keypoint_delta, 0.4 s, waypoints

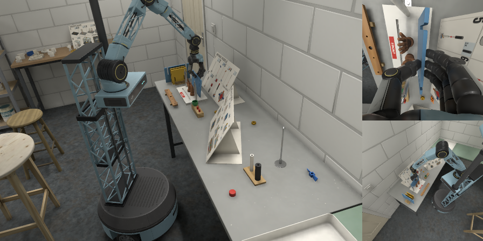R 25 877 2075, 0 100 4, 97 -1 26, 2, tips 0 -14 175, 30 12 178, 0 12 178, -30 12 178. Base. Camera 1034, -6 52 85, 99 11 0

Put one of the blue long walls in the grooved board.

R496502497509500503501499501t500519491i500490496m500490496r500490496 B500500500
